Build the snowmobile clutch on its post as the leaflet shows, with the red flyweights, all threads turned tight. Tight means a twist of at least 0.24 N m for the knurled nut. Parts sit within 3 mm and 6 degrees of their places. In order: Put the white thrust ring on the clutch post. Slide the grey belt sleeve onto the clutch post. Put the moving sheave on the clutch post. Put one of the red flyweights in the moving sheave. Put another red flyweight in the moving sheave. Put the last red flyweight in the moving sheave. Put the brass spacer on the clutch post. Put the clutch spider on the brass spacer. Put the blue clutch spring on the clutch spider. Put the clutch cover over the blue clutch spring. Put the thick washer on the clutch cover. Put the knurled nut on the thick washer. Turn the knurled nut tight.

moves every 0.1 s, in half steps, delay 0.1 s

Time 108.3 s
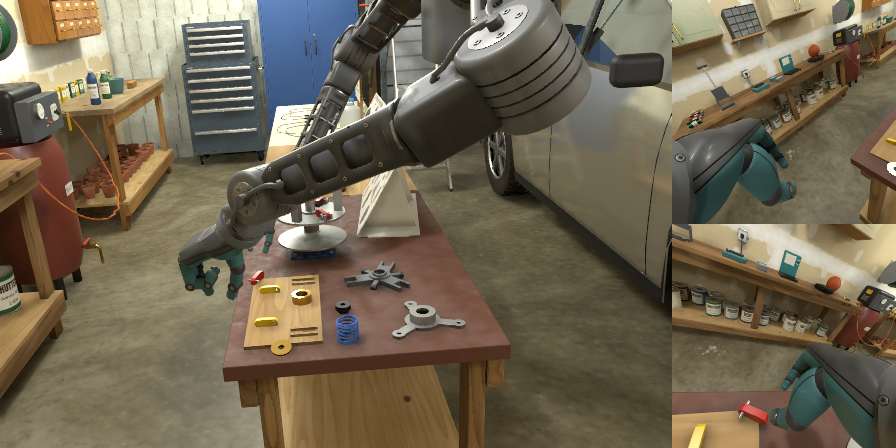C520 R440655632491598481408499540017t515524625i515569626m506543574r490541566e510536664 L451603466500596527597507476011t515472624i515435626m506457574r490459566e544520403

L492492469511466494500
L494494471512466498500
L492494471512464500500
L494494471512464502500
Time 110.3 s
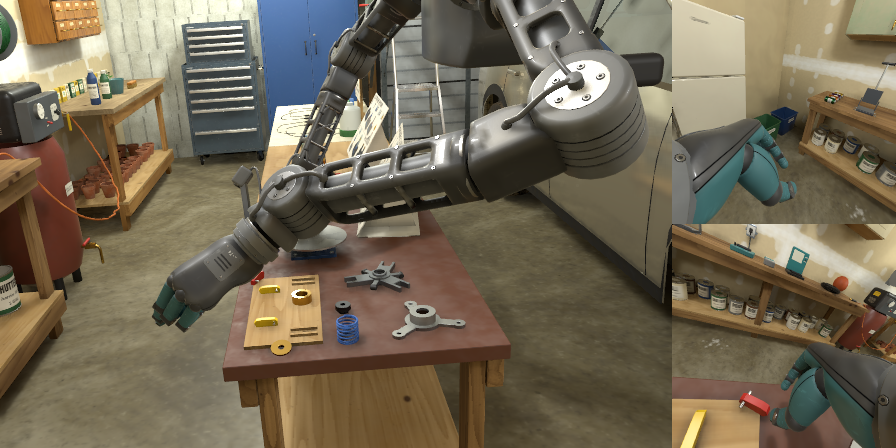C520 R440659632493598483407500537017t515524625i515569626m506543574r490541566e509538662 L442597437443575533551500586011t515472624i515435626m506457574r490459566e562534409

hold
hold
hold
R496518486502502500500
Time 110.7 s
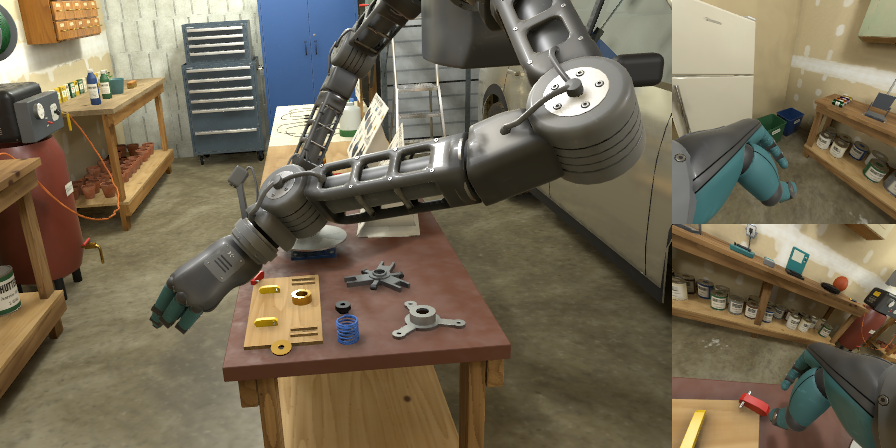C520 R440659632493598483407500537017t515524625i515569626m506543574r490541566e509538662 L441596435441574531546500589011t515472624i515435626m506457574r490459566e562535410

R495534474502504500500
R494544469500506500500
R495542476
R496534486502502500500
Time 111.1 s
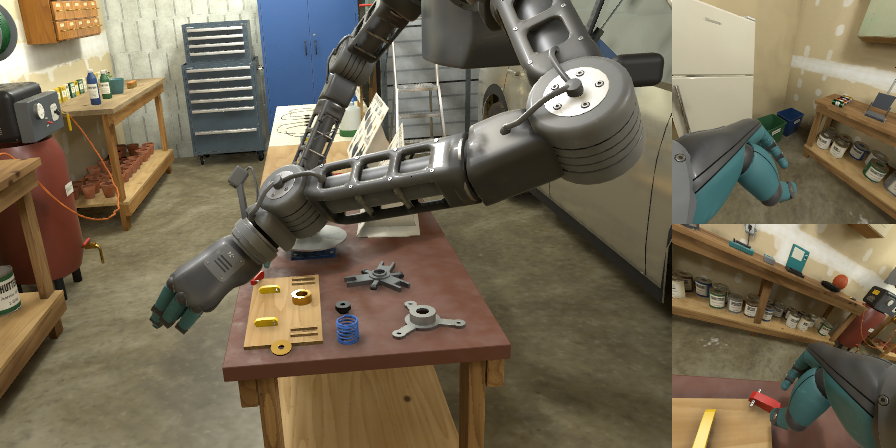C520 R439664628493598484408500539017t515524625i515569626m506543574r490541566e508543657 L441596435441574531546500589011t515472624i515435626m506457574r490459566e562535410

R497522492
R498512498
hold
hold
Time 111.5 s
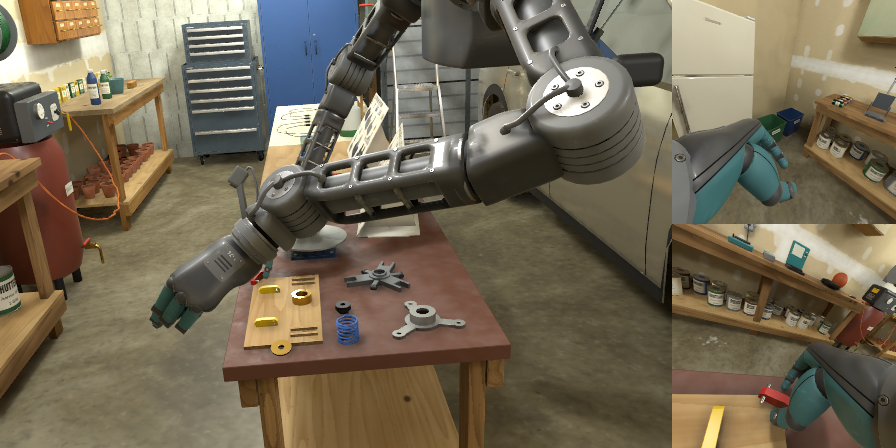C520 R438670626493599485408500540017t515524625i515569626m506543574r490541566e507547652 L441596435441574531546500589011t515472624i515435626m506457574r490459566e562535410

hold
R500498502498502500500t500506500i500494500
hold
Rt500506500i501493500
Rt500505500i501493500
